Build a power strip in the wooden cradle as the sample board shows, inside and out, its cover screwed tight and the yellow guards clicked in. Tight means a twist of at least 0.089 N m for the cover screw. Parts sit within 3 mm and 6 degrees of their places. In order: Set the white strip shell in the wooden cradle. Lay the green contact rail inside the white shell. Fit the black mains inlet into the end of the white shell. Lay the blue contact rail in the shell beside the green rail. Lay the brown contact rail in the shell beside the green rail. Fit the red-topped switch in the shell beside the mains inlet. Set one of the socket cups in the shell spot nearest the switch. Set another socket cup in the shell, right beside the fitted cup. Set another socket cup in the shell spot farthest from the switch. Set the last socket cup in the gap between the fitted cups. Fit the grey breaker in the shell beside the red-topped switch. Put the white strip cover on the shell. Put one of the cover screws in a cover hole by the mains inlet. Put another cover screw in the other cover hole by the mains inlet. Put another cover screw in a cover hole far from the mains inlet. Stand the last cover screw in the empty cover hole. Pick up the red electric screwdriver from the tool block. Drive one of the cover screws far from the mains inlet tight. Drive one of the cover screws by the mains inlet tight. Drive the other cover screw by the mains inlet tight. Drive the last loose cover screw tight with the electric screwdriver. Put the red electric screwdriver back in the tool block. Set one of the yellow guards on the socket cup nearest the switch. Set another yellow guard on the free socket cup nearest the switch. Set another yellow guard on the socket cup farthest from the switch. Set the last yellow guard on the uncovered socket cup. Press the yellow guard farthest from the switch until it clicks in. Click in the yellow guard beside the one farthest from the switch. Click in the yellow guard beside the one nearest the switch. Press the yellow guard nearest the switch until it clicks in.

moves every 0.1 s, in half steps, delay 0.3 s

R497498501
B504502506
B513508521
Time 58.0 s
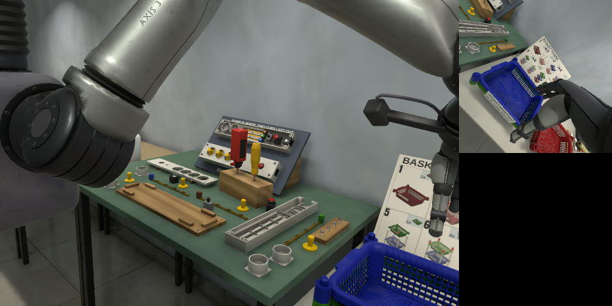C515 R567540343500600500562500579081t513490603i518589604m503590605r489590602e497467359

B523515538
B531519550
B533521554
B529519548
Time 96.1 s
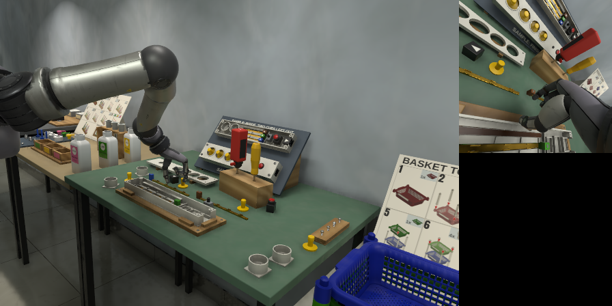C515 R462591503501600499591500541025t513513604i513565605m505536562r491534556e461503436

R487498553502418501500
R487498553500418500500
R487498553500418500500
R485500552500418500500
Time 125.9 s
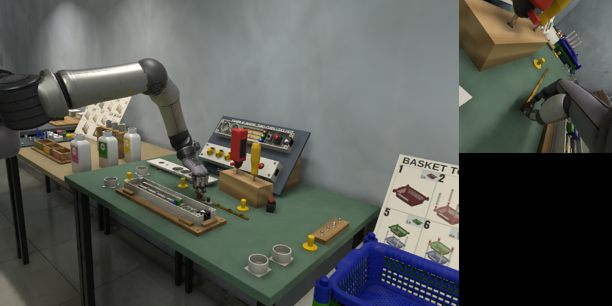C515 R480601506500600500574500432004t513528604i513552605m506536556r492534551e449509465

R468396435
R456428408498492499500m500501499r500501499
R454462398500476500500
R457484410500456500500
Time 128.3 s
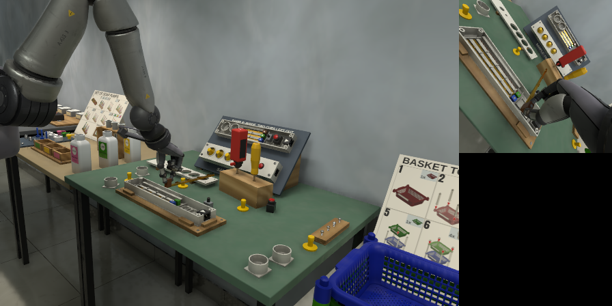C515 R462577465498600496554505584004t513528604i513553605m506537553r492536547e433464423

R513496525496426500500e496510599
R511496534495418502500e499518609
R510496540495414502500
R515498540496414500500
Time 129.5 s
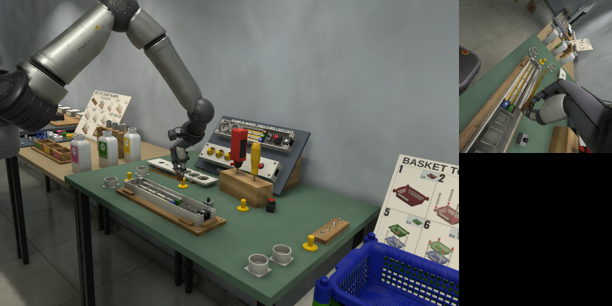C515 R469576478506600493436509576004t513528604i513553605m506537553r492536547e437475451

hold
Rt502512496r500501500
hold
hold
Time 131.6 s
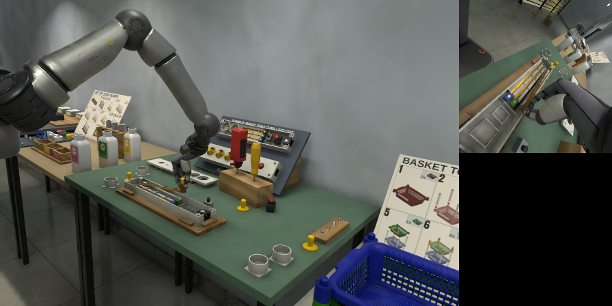C515 R470586481508599492425512565004t513528604i513553605m506537553r492536547e442483456

R497510501501494498500
R498510499500494500500
hold
R498502499500498500500
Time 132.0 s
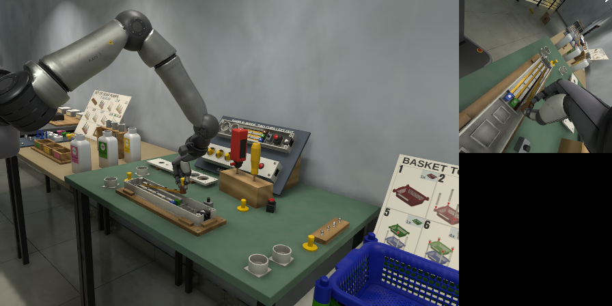C515 R470587481508599492427512567004t513528604i513553605m506537553r492536547e442484456

hold
hold
hold
R498504499502500501500e509504489
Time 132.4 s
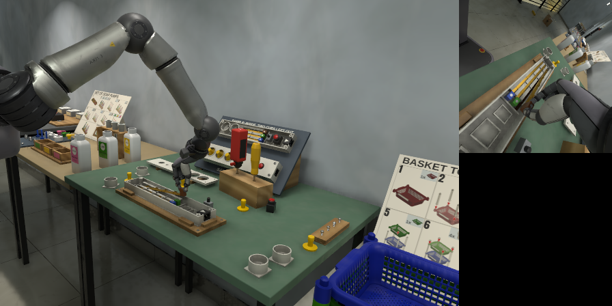C515 R470589481508599492425512565004t513528604i513553605m506537553r492536547e443485457

R498510499505500502500
R498516499506500505500
R498518499508500506500
R496520500509500509500
R496520500509500509500
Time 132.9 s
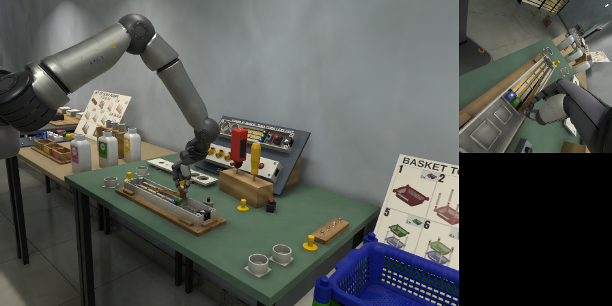C515 R470590481508600494425510565004t513528604i513553605m506537553r492536547e444485456

R498518499507500508500
R500516500507500508500
R501514498506500507500
R499514497506500507500
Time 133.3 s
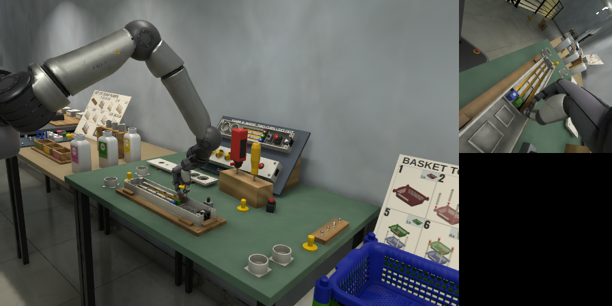C515 R470594481503600498424503565004t513528604i513553605m506537553r492536547e448489454

R499512497505500504500
R499508497505500504500
R498504499
hold
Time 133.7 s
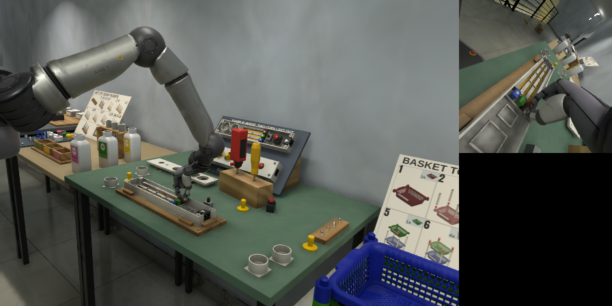C515 R470596481499600502424498565004t513528604i513553605m506537553r492536547e450492452

hold
Rt501509498i502490497
Rt500503499i500496499
Rt500499500i500501500
Rt500498500i500502500
Rt500497500i500503500
Rt500496500i500504500
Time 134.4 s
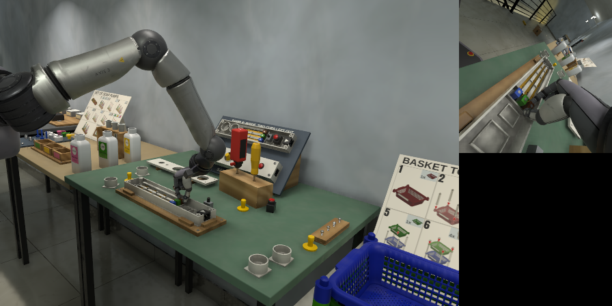C515 R470597481497600504424495565005t513528605i513553605m506537553r492536547e452494451

Rt500495500i500504500m500499504r500499504
Ri500502500m500499506r500497505
Rm499499506r500498506
Rm499500505r500499504
Rm500500502r500500503
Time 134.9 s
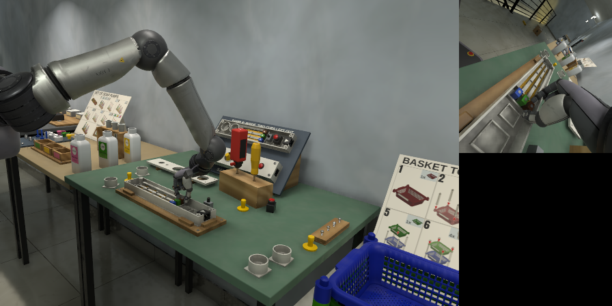C515 R470597481497600504424495565012t513523605i513558605m506537554r492536548e452494451

Rm500500502r500500502
R500496500
R500482500r500500501
R498466499m500501501
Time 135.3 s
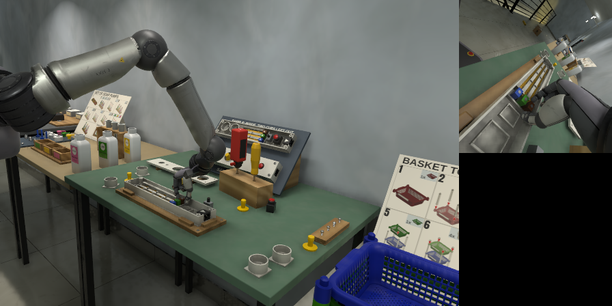C515 R470597481497600504424495565014t513521605i513558605m505536560r492534554e452494451

R497442501
R496428500
R497430501e476454489
R498442499e481464489
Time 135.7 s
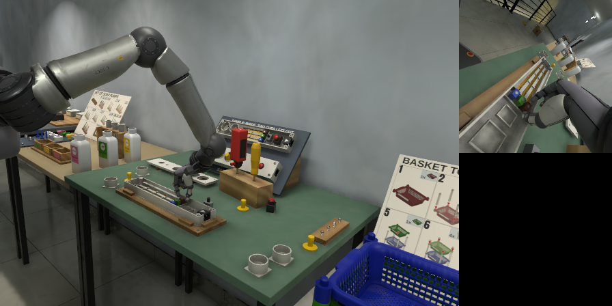C515 R470594481497600504424495565014t513521605i513558605m505536562r492534555e451493451

R498464499e489478491
hold
hold
hold
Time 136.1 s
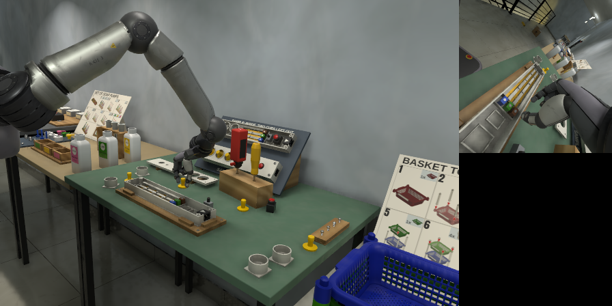C515 R470583481497600504424496565014t513521605i513558605m505537562r492534555e447485450

hold
B500497500
B500490500
B500478500
R503500497 B500467500
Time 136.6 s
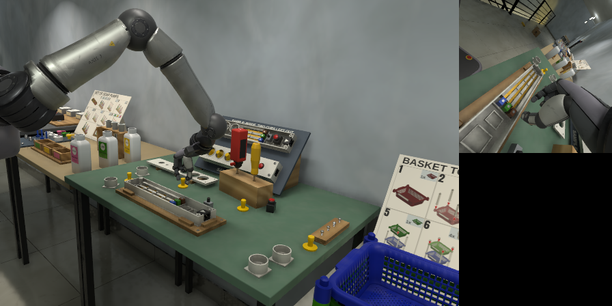C515 R470582481497600504424495565014t513521605i513558605m505537562r492534555e446484449

B499457500
B499449500
B500443500
B500438499
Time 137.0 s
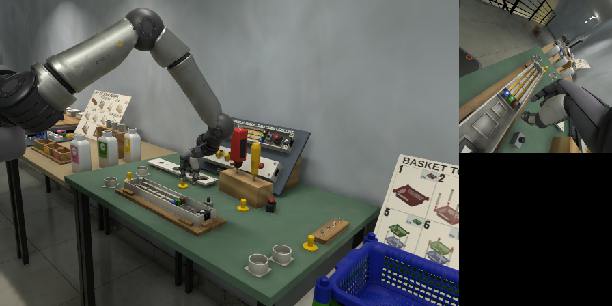C515 R477582478497600503424496565014t513521605i513558605m505537562r492534555e454484446

B499435499
B499435500
B500437500
B500441500
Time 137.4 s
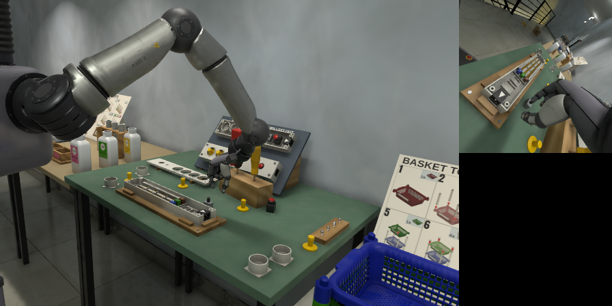C515 R496582468497600504424495565014t513521605i513558605m505537562r492534555e476484434

B499446500
B499453500
B500462500
B500472500
